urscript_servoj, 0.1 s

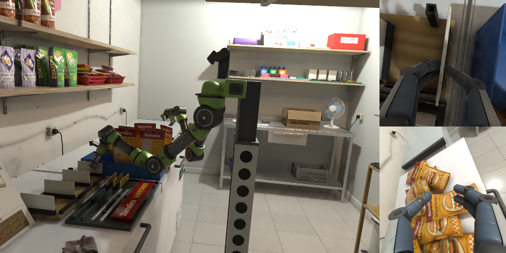R joints 50 20 127 12 -70 131, 451 -682 1104, 25 -74 -63, -90 6 -42, 42, tips 0 -30 146, 12 29 147, -12 29 147. L joints -15 37 79 26 -85 103, 738 23 923, 41 11 -91, 5 -99 -10, 5, tips 0 11 145, 12 -11 146, -12 -11 146. Torso joints 548. Base. Camera 14 1624 1477, 11 -98 -17, -99 -12 6
servoj([0.8646, 0.3474, 2.2157, 0.2125, -1.2142, 2.2947]) # right
rq_move(170) # right
set_thumb([0.000, -0.030, 0.146]) # right
set_index([0.012, 0.029, 0.147]) # right
set_middle([-0.012, 0.029, 0.147]) # right
servoj([-0.2632, 0.6501, 1.3833, 0.4623, -1.4763, 1.8021]) # left
rq_move(244) # left
set_thumb([0.000, 0.011, 0.145]) # left
set_index([0.012, -0.011, 0.146]) # left
set_middle([-0.012, -0.011, 0.146]) # left
set_torso([0.548])
set_base([0.000, 0.000, 0.0000])

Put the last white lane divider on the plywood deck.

rq_move(169) # right
set_middle([-0.012, 0.029, 0.146]) # right
rq_move(229) # left
set_thumb([0.000, 0.015, 0.145]) # left
set_index([0.012, -0.015, 0.146]) # left
set_middle([-0.012, -0.014, 0.146]) # left
set_base([0.000, 0.000, -0.0001])
